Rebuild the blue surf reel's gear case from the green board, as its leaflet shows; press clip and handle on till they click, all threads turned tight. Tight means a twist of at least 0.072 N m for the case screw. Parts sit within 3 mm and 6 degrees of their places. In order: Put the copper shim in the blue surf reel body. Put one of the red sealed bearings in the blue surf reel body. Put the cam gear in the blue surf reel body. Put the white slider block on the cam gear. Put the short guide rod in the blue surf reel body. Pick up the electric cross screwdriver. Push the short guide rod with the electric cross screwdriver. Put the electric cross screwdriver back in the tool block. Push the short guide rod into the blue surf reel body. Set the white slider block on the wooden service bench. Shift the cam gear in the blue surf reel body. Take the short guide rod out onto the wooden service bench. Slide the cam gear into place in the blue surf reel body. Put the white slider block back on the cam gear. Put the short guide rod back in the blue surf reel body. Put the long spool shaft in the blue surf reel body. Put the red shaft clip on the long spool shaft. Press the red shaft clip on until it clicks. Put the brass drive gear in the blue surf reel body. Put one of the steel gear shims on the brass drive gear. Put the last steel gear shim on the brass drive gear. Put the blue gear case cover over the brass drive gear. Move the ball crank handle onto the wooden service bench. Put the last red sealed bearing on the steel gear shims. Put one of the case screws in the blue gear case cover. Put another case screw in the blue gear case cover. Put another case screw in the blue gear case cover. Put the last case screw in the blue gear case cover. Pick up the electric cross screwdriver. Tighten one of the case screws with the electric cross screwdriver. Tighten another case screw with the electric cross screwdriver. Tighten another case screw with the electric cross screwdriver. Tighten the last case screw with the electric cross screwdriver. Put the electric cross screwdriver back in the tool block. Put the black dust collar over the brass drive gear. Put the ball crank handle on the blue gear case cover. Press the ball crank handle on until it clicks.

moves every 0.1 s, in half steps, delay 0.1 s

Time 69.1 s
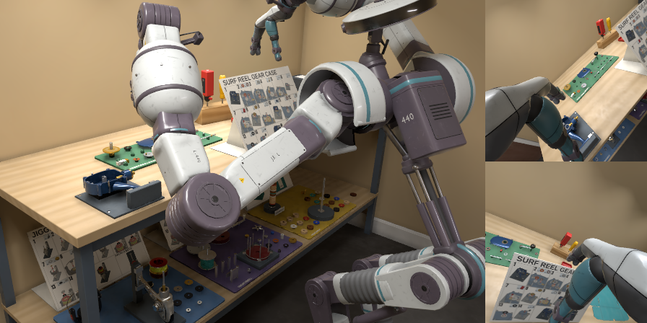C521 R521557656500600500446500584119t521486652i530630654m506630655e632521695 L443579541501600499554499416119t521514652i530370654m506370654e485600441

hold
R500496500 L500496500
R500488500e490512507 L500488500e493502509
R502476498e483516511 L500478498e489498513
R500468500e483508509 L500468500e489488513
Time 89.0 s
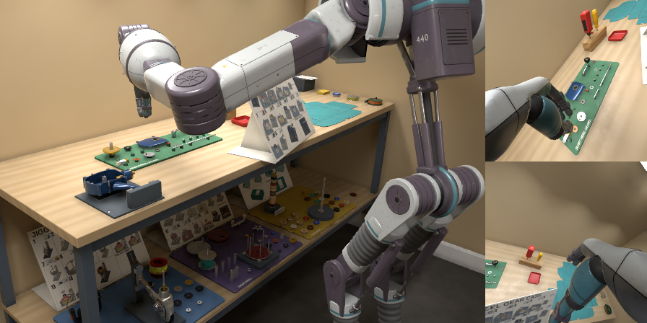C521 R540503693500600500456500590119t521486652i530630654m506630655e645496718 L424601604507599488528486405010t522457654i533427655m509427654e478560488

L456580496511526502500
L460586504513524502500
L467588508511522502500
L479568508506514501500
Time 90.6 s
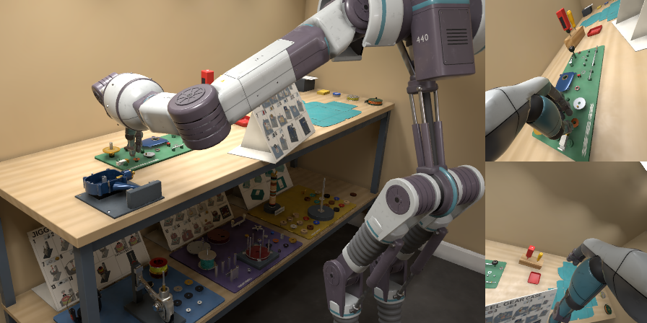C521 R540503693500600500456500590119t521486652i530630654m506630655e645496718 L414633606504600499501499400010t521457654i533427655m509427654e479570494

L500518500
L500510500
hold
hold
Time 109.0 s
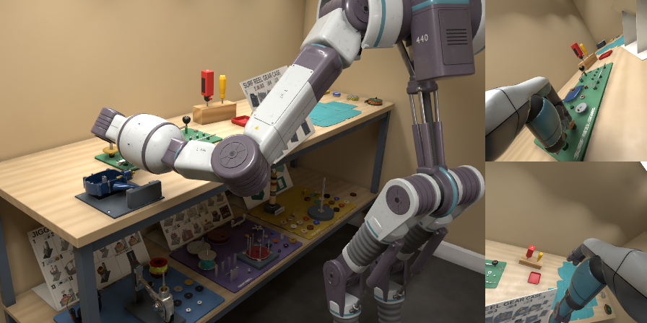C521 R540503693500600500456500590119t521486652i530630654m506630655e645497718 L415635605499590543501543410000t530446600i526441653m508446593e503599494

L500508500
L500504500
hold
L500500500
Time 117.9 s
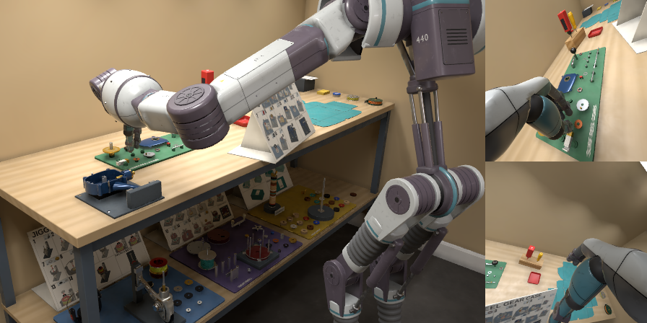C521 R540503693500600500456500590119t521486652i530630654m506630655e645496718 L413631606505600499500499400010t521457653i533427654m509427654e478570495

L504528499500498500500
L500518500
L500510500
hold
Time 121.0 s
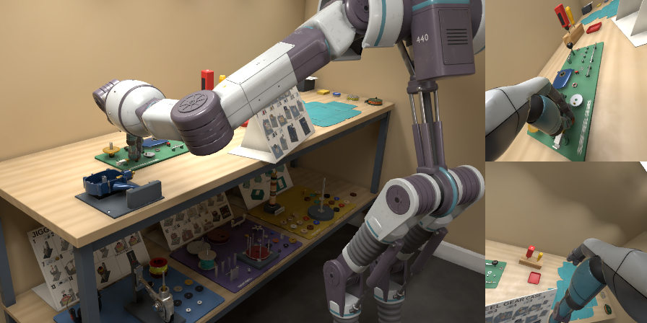C521 R540503693500600500456500590119t521486652i530630654m506630655e645496718 L414637606504600499501499400000t522448652i533435654m508436653e480574495

L500498500
L500492500
L500482500
L500472500
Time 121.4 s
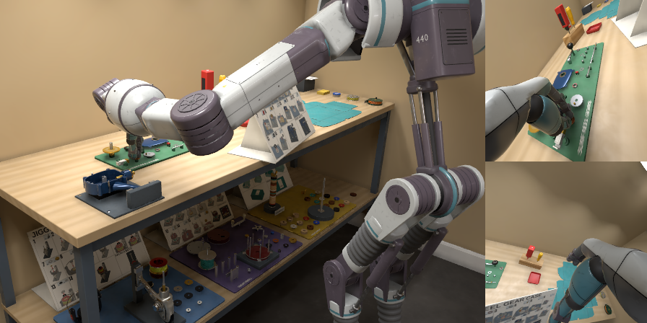C521 R540503693500600500456500590119t521486652i530630654m506630655e645497718 L414636606505600499501499400000t522447652i533434654m508436653e480574495

L500466502
L500464502
L500476500
L500490500
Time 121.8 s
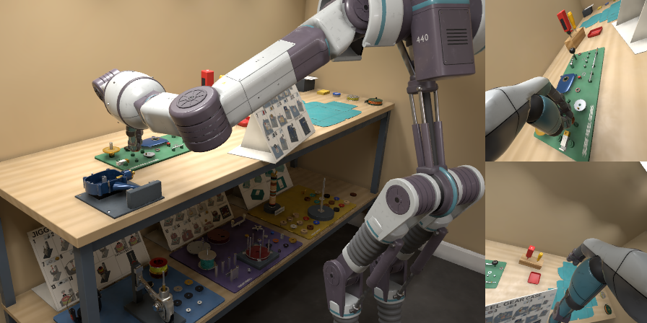C521 R540503693500600500456500590119t521486652i530630654m506630655e645496718 L415629606504600499501499400000t522447652i533434654m508436653e479571494

hold
hold
hold
L480472502
L460442506
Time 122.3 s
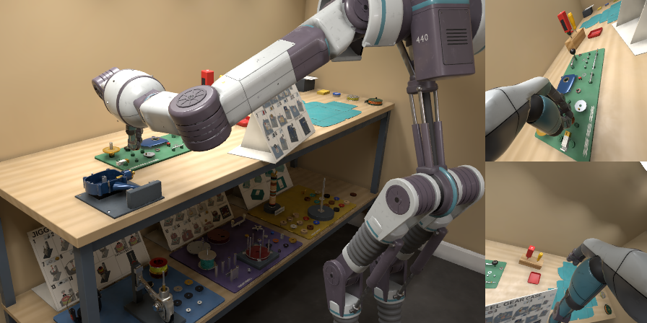C521 R540503693500600500456500590119t521486652i530630654m506630655e645496718 L414628606504600499501499400000t522447652i533434654m508436653e479571494

L447420508
L442416505
L437410502
L438412498e462440524
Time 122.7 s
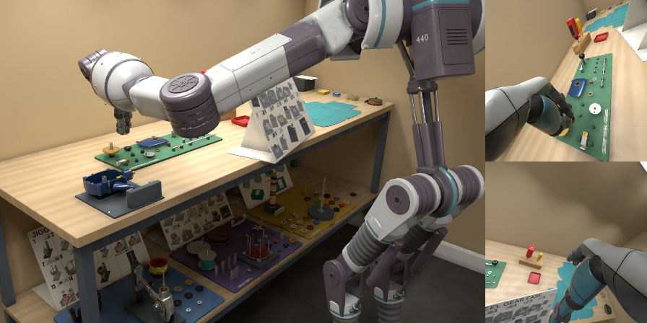C521 R540503693500600500456500590119t521486652i530630654m506630655e645496718 L404613607504600499501499400000t522447652i533434654m508436653e472563498

L438412494500502502500e464438523
L439414489e466436523
L440416487
L439418481
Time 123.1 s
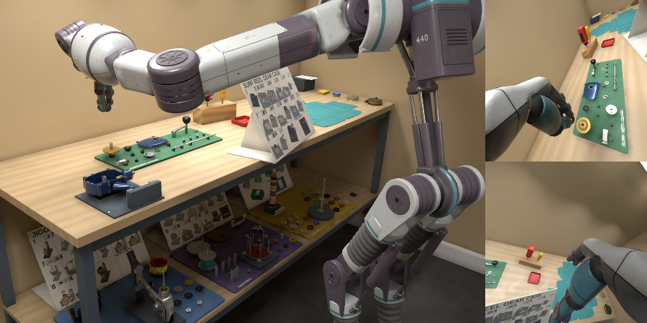C521 R540503693500600500456500590119t521486652i530630654m506630655e645497718 L390594606504600499500499400000t522447652i533434654m508436653e464550503

L438418473500502500500
L438418465
L440424454498504502500
L443432446498506502500
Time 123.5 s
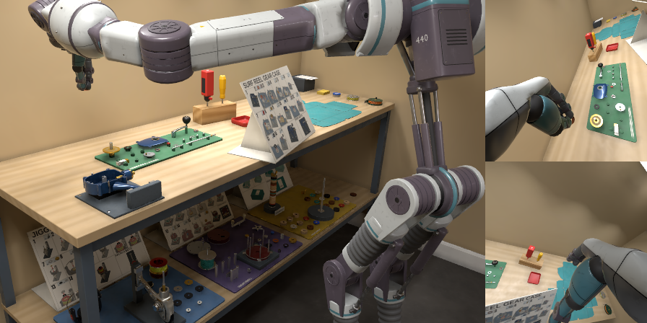C521 R540503693500600500456500590119t521486652i530630654m506630655e645497718 L377576600504600500499500400000t521447652i533434654m508436653e459535508

L451442436500506502500
L460454428500506502500
L473482424500508502500
L485498423500510502500
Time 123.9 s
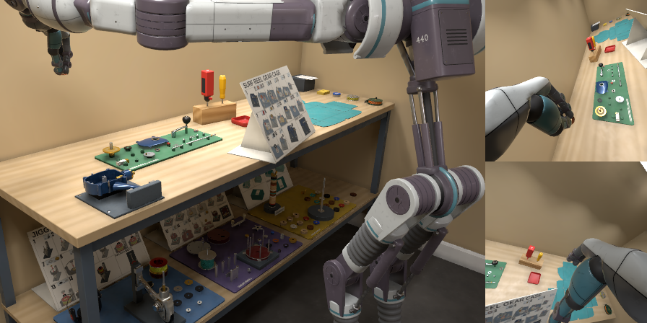C521 R540503693500600500456500590119t521486652i530630654m506630655e645497718 L366564587503600500494500400000t521447652i533434654m508436653e457519510

L499524423500510500500
L512536422500510500500
L526554424500512500500
L539566425500512502500
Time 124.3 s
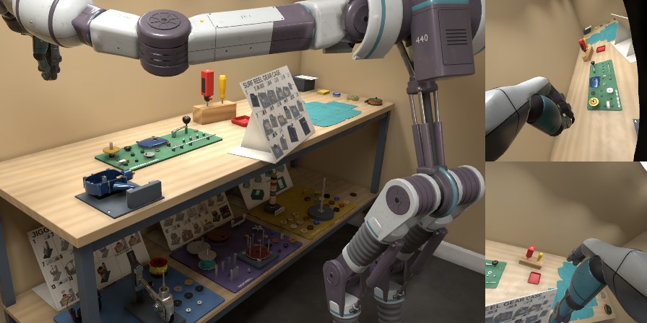C521 R540503693500600500456500590119t521486652i530630654m506630655e645497718 L365566570502600502487502401000t521447652i533434654m508436653e459535509

L548578432500512502500e540592464
L551584437498512500500
L551584447498510500500
L551582458500508500500
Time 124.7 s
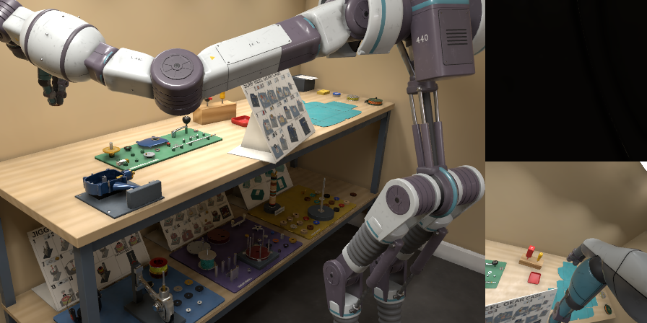C521 R540503693499600500456500590119t521486652i530630654m506630655e645497718 L374581556500600504478504403000t521447652i533434654m508436653e467555502

L545568469500506498500
L539554478500506498500
L533548483
L533550481500504500500
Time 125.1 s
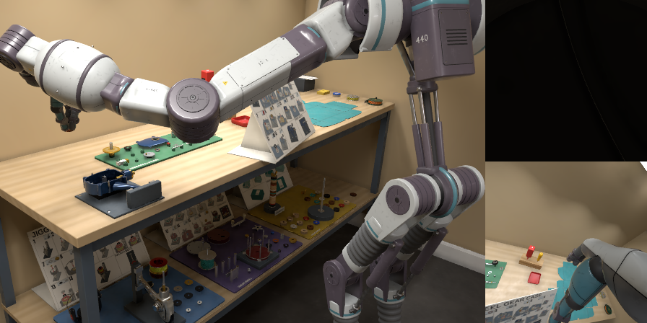C521 R540503693500600500456500590119t521486652i530630654m506630655e645497718 L384596549499600504473504404000t521447652i533434654m508436653e476569497

L541560480500504500500
L551576480500506498500
L557586481502506498500
L558582483502504500500
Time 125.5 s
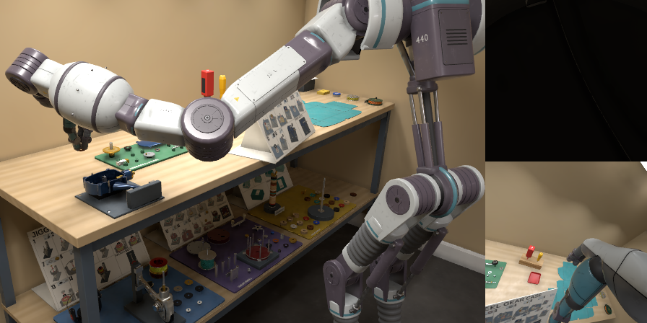C521 R540503693500600500456500590119t521486652i530630654m506630655e645497718 L393609545500600504470504405000t521447652i533434654m508436653e485579493

L544562487500502500500e545534481
L525536493500502500500
L510516498
hold
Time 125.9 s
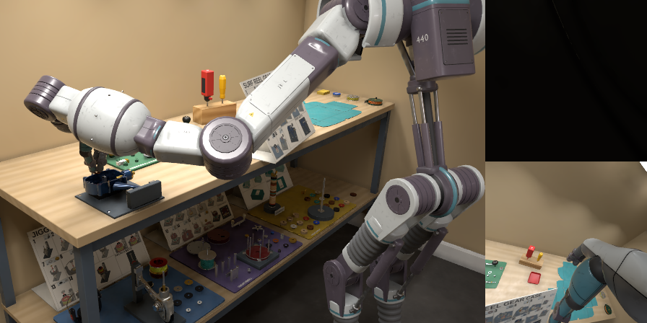C521 R540503693499600500456500590119t521486652i530630654m506630655e645496718 L402622542499600505467505406000t521447652i533434654m508436653e494587489

L500502502
hold
L502500500
hold
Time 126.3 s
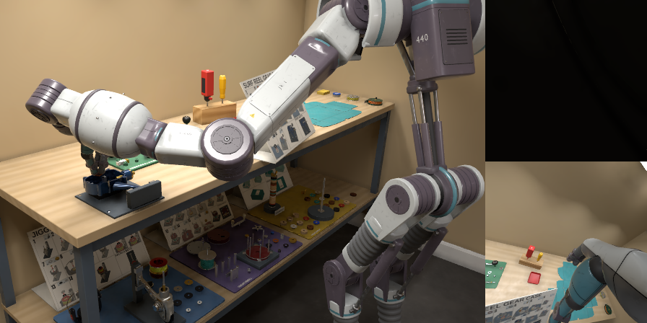C521 R540503693500600500456500590119t521486652i530630654m506630655e645496718 L403624542500600505467505406000t521447652i533434654m508436653e495588489

hold
hold
Le498492490
Le497476476
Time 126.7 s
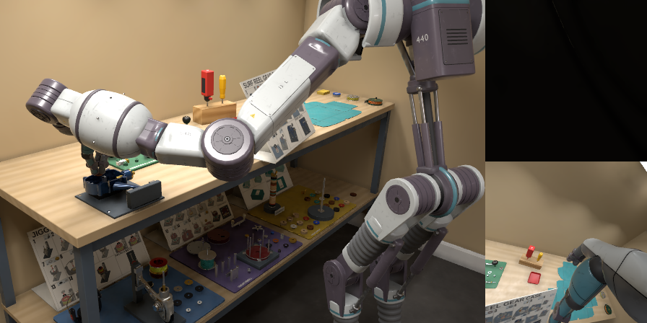C521 R540503693500600500456500590119t521486652i530630654m506630655e645497718 L403624542500600505467505406000t521447652i533434654m508436653e495587489

Le496464468
Le496458468
Le496458468
L500500500e494458471
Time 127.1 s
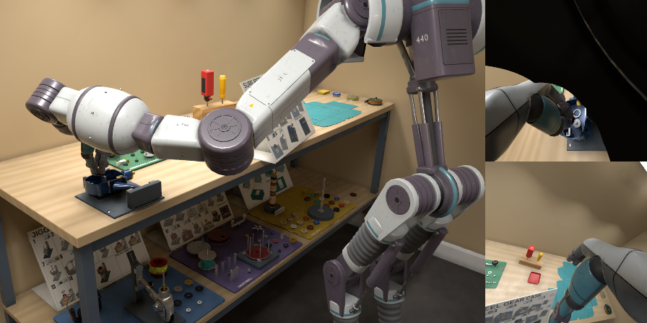C521 R540503693500600500456500590119t521486652i530630654m506630655e645496718 L403624542500600505467505406000t521447652i533434654m508436653e494581483

Le495458473
L498498500e493454475
Le494456477
Le492456479
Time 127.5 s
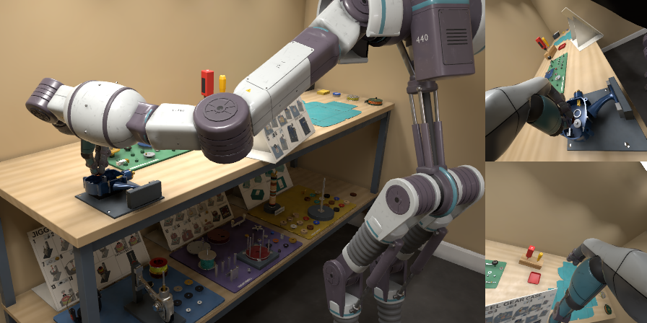C521 R540503693500600500456500590119t521486652i530630654m506630655e645496718 L403623542500600505467505406000t521447652i533434654m508436653e493571477

Le492456481
hold
hold
hold
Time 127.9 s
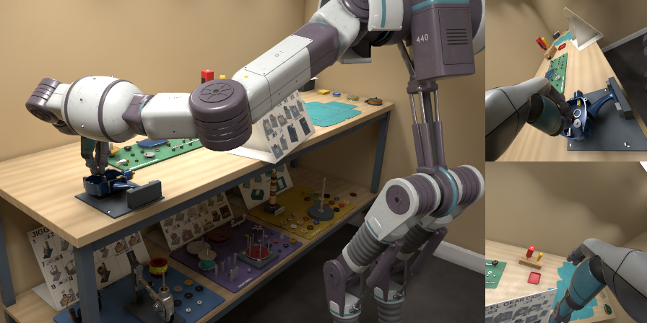C521 R540503693500600500456500590119t521486652i530630654m506630655e645496718 L403624542500600505467505406000t522447652i533434654m508436653e491563474

hold
L503518504502502500500
L505536507502504500500e497506505
L503538506
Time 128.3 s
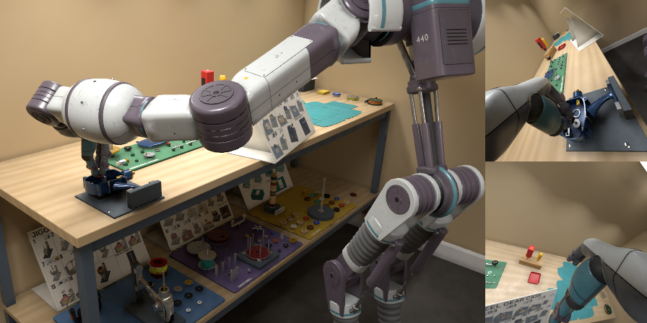C521 R540503693500600500456500590119t521486652i530630654m506630655e645496718 L403626542500600506466506406000t522447652i533434654m508436653e492564474

L500528502
L500516500
L502510498
L500504500
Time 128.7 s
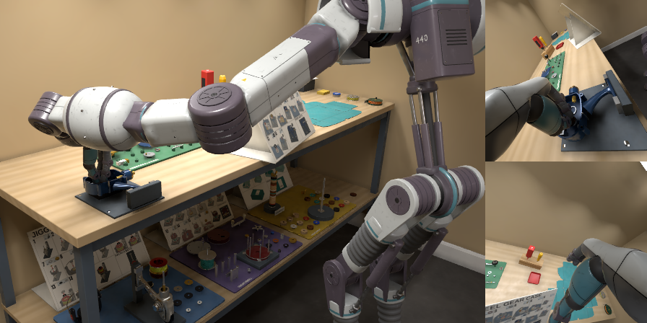C521 R540503693500600500456500590119t521486652i530630654m506630655e645497718 L404632543500600506466506406000t522447652i533434654m508436653e491565475

hold
hold
hold
Lt501492497i499504498m500502499
Lt501498499i499501499m500499500
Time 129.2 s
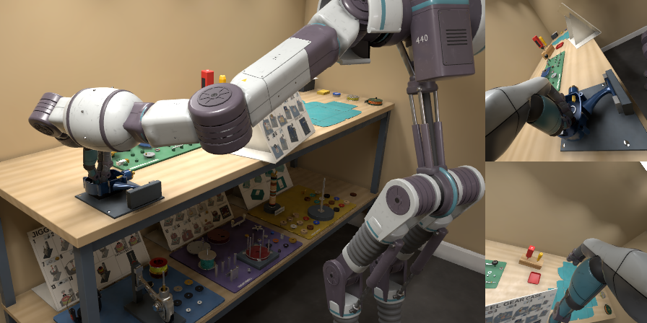C521 R540503693500600500456500590119t521486652i530630654m506630655e645497718 L404632543500600506466506406000t522447652i533434654m508436653e491565475

Lt500505501i500497500m501495501
Lt500507502i500496501m501494502
L500496500t500507502
L500492500
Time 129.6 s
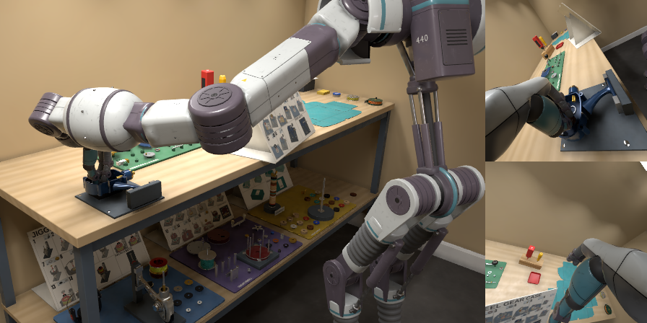C521 R540503693500600500456500590119t521486652i530630654m506630655e645497718 L404632543500600506466506406001t522452653i533431654m509431654e491565475

L500482500
L500472500
L500460500
L502452500
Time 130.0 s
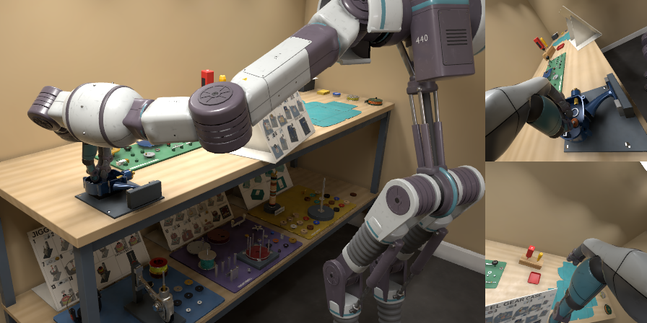C521 R540503693500600500456500590119t521486652i530630654m506630655e645497718 L404627543500600506466506406004t522455653i533430655m509430655e491564475

L502458500
L500476500e497488496
hold
hold
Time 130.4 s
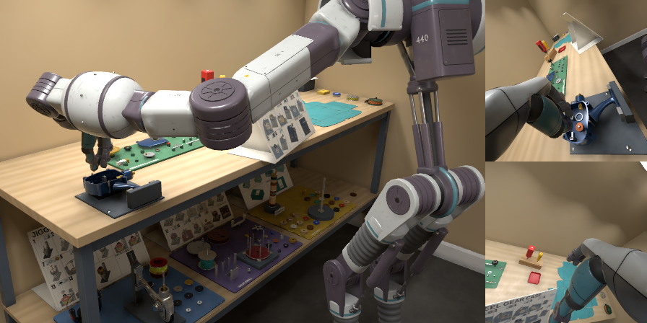C521 R540503693500600500456500590119t521486652i530630654m506630655e645497718 L404620543500600506466506406004t522455653i533430655m509430655e491562473

hold
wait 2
Lt505498500i501493501m500499500
Lt533486496i504466503m501481506
Lt555465481i505426491m501446506
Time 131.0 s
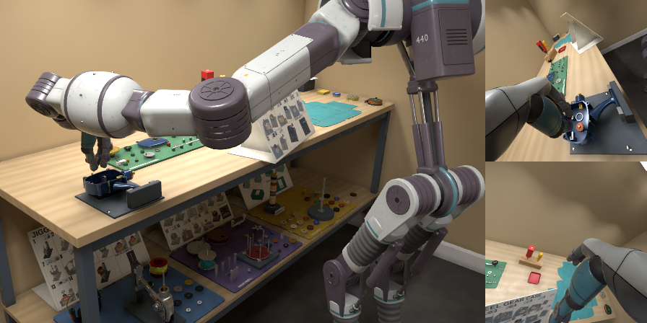C521 R540503693500600500456500590119t521486652i530630654m506630655e645497718 L404620543500600506466506406005t522455654i534429655m509429655e491562473

Lt556447462i505410471m499406489
Lt528438448i500428463m496410474
Lt499448454i499462471m496437467
Lt488468472m497472478
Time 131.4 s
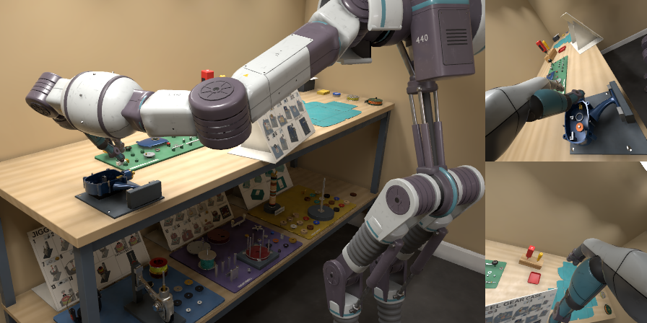C521 R540503693500600500456500590119t521486652i530630654m506630655e645497718 L404620543500600506466506406045t587405620i539337634m509341651e491562473

Lt492489490i498501501m499491492
Lt497508507i491528524m499525517
Lt493527516i487568537m499585523
Lt480544515i491600528m501622485
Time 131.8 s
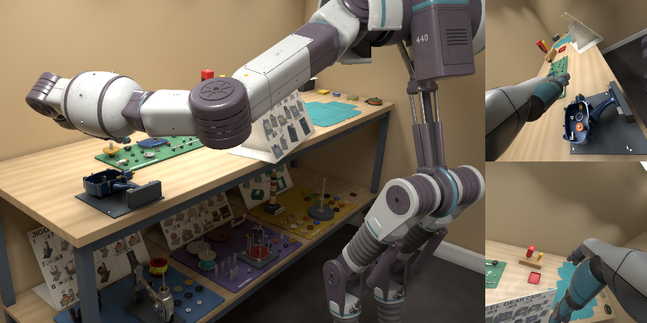C521 R540503693500600500456500590119t521486652i530630654m506630655e645497718 L404620543500600506466506406025t575379598i532338635m506328642e491562473

Lt464554502i496587510m503600449
Lt465545494i500549498m503549446
Lt475529494i500517497
Lt486515497i500505499m500503491
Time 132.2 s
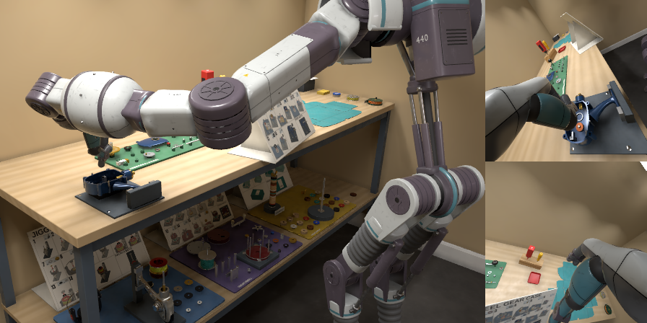C521 R540503693500600500456500590119t521486652i530630654m506630655e645497718 L404620543500600506466506406000t544431606i525432656m508444605e491562473

Lt496503495i500503499m500500494
L500496502t498501496i501504499
L501492506t499500497i501504499
L503490518i501504499
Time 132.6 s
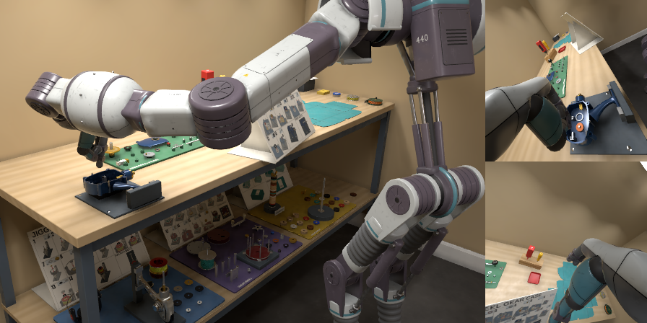C521 R540503693500600500456500590119t521486652i530630654m506630655e645497718 L404620543500600506466506406000t532445602i525437655m508446594e491562473

L508490533t499500499
L511492549
L516494564
L519494578498500500500e484492511
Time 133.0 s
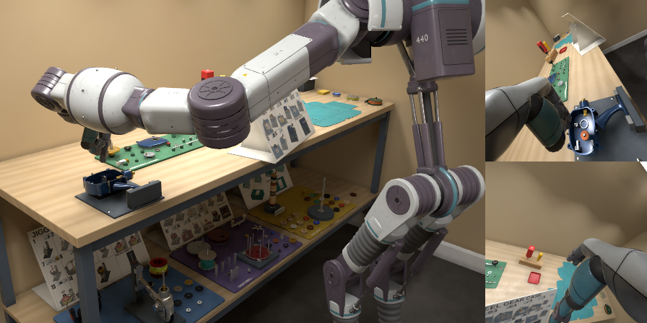C521 R540503693500600500456500590119t521486652i530630654m506630655e645497718 L405618550500600506466506406000t530446600i526439654m508445593e490562474

L521496590e477488517
L523498599e472490524
L524500603e472492526
L524504603e471490528
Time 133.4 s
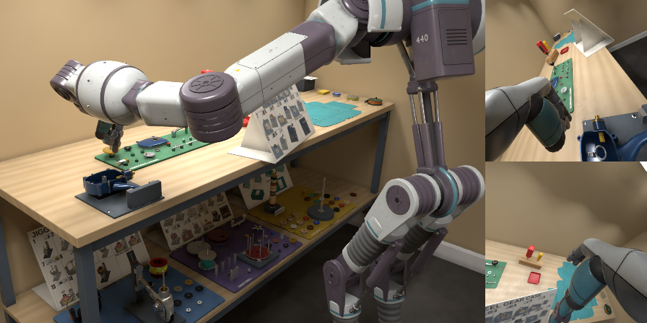C521 R540503693500600500456500590119t521486652i530630654m506630655e645496718 L410617568500600504466504406000t530446600i526440654m508445593e486560478

L524506603e466486533
L524506605500500500500
L524510605
L525512607
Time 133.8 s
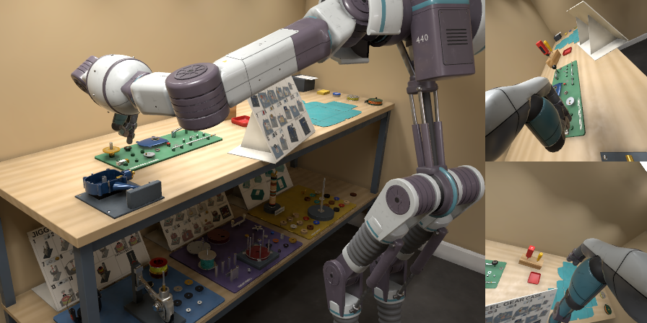C521 R540503693500600500456500590119t521486652i530630654m506630655e645496718 L415618591500600503466503406000t530446600i526440654m508445593e477555485

L524514603500500502500e453456550
L522512594
L519512578500498500500
L515514566
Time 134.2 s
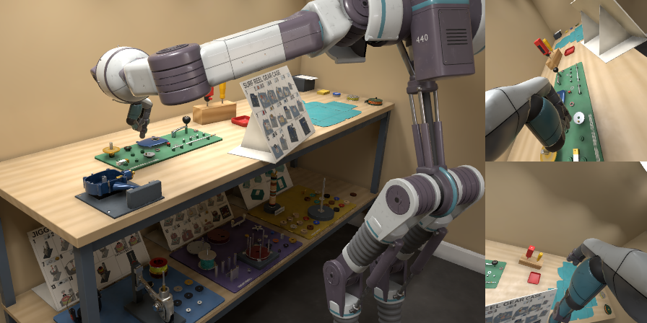C521 R540503693500600500456500590119t521486652i530630654m506630655e645496718 L420621613500600502466501406000t530446600i526440654m508445593e467546496

L511514555
L508514539502500502500
L506514531500500502500
L506512531500500500500e501548518
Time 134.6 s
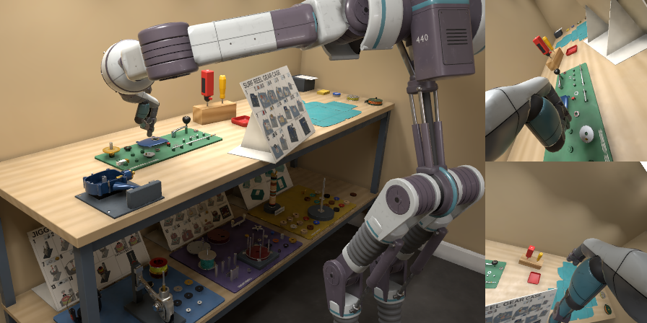C521 R540503693500600500456500590119t521486652i530630654m506630655e645496718 L423624624500600501466501406000t530446600i526440654m508445593e460537506

L506516533e506564519
L506528531
L505524524498500500500
L502516512
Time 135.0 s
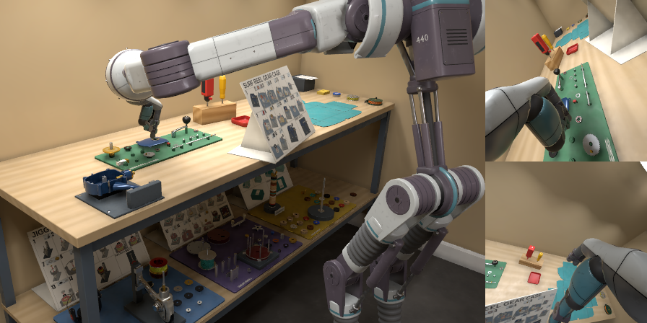C521 R540503693500600500456500590119t521486652i530630654m506630655e645496718 L424628631500600501466501406000t530446600i526440654m508445593e461549510

L501506504
hold
L500502498
hold
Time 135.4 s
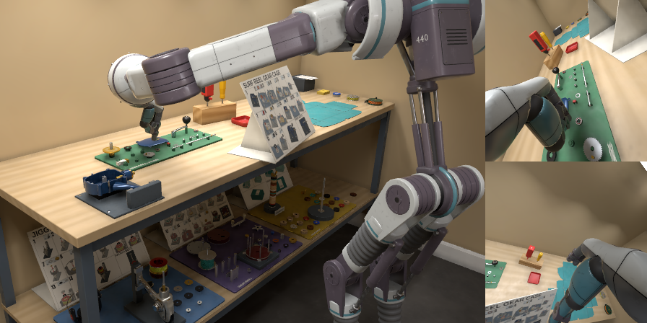C521 R540503693500600500456500590119t521486652i530630654m506630655e645496718 L425630633500600500466500406000t530446600i526440654m508445593e461552512

hold
hold
hold
L502502500
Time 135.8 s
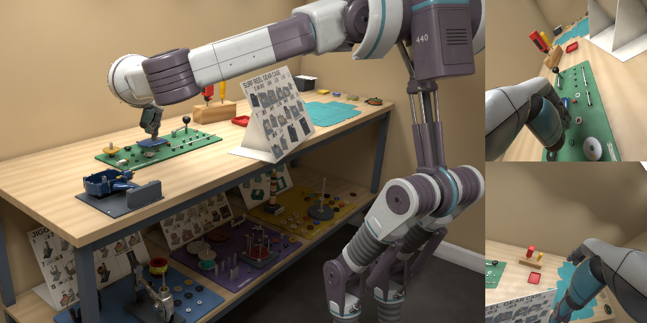C521 R540503693500600500456500590119t521486652i530630654m506630655e645497718 L425630633500600500466500406000t530446600i526440654m508445593e461552512

L512516498500498500500
L520532496
L516534497
L506526499
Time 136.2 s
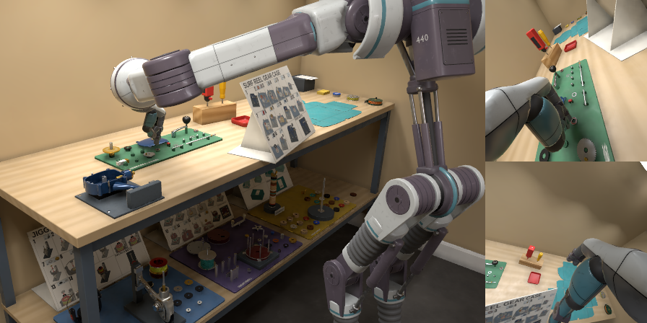C521 R540503693500600500456500590119t521486652i530630654m506630655e645497718 L427635632500600500467500406000t530446600i526440654m508445593e462553511

L500518500
L500512500
L500506500500500502500
L500506500
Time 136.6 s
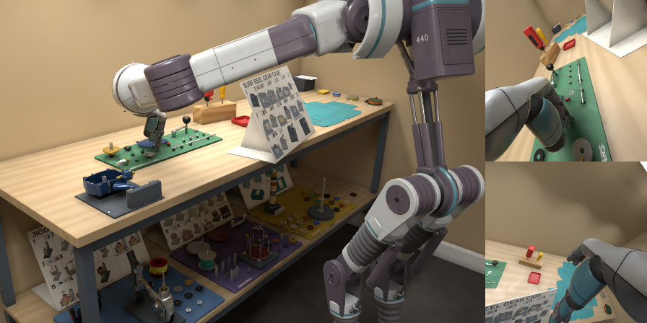C521 R540503693500600500456500590119t521486652i530630654m506630655e645496718 L428638632500600500467500406000t530446600i526440654m508445593e463555511

hold
hold
Li499500500
hold
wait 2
